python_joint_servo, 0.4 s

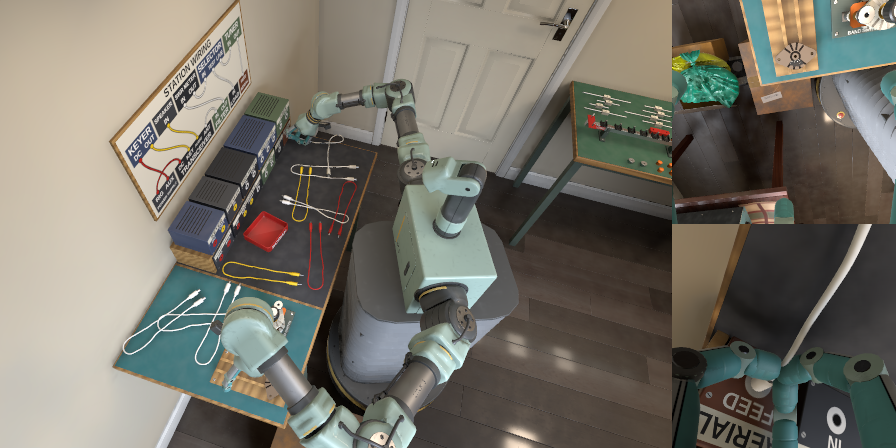R joints 72 96 -92 88 97 -48 -64, 395 -693 23, 46 -17 -87, 30 95 -3, 0, tips 0 -11 132, 1 2 133, -9 6 132. L joints 121 48 -93 96 -118 136 -90, 456 281 311, 0 0 -100, 0 -100 0, 142, tips 0 82 147, 71 -41 147, -71 -41 147. Torso joints 259. Base. Camera 359 513 1190, -8 -56 -83, -100 6 5
right.servo_j([1.261, 1.672, -1.614, 1.527, 1.691, -0.841, -1.118])
right.gripper.move(0.000)
right.move_thumb(0.000, -0.011, 0.132)
right.move_index(0.001, 0.002, 0.133)
right.move_middle(-0.009, 0.006, 0.132)
left.servo_j([2.103, 0.841, -1.627, 1.684, -2.059, 2.373, -1.568])
left.gripper.move(0.142)
left.move_thumb(0.000, 0.082, 0.147)
left.move_index(0.071, -0.041, 0.147)
left.move_middle(-0.071, -0.041, 0.147)
torso.move(0.259)
base.move(0.000, 0.000, 0.000)

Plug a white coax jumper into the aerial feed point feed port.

right.servo_j([1.267, 1.624, -1.600, 1.462, 1.720, -0.849, -1.149])
right.move_thumb(0.000, -0.006, 0.130)
right.move_index(-0.005, -0.003, 0.128)
right.move_middle(-0.003, 0.001, 0.129)
left.servo_j([2.100, 0.835, -1.629, 1.676, -2.060, 2.371, -1.570])
base.move(0.000, 0.000, 0.001)
